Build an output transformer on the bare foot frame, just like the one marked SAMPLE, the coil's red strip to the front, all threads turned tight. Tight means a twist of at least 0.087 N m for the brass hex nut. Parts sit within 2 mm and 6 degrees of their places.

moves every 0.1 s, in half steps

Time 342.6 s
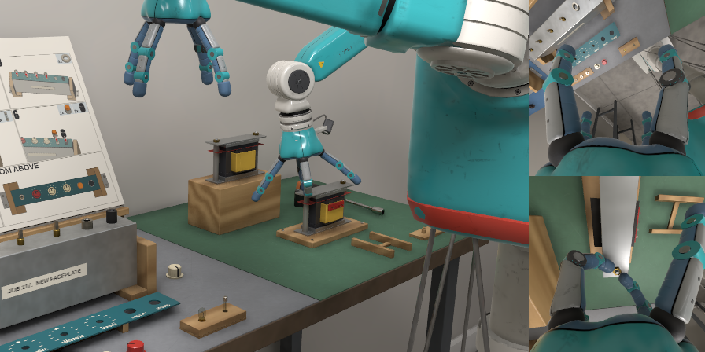C515 R522595589519598501506500400014t500486610i594500610m500513610r406500610e570505609 L472532493499600500548500587127t500573623i573500623m500427623r427500623e470489421

Rm500503501
Rm500502501
Rt500499501
hold
hold
Rm500501502
Rt500499502
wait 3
R503486500t500498501m500502501
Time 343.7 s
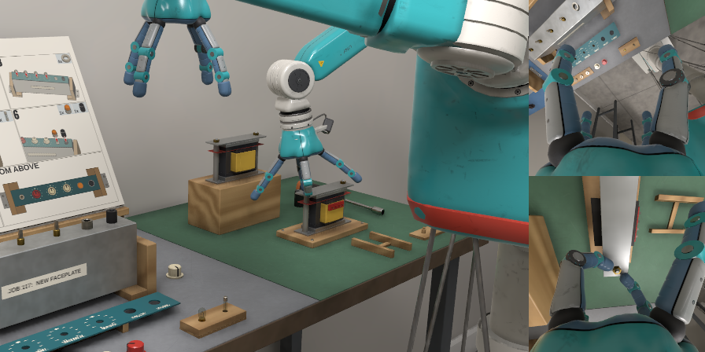C515 R522595589518598501506500400017t500485611i596500608m500515611r404500609e570505609 L472532493499600500548500587127t500573623i573500623m500427623r427500623e470489421

R503468500t500495501m500505501
R501446499t500497500m500503500
R503434497500498500500t500498499m500503499
R516426490497488503500t500498499m500503499
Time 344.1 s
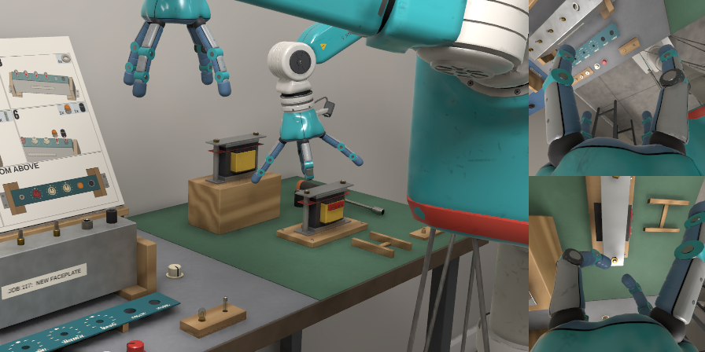C515 R522585589518598501507500400025t500481612i596500608m500519612r404500609e573499610 L472532493499600500548500587127t500573623i573500623m500427623r427500623e470489421

R533428485496476504500t500497499
R548442478494464508500t500495500m500505500
R558456470493456513500t500497500m500503500
R564468468493452513500t500495500m500506500
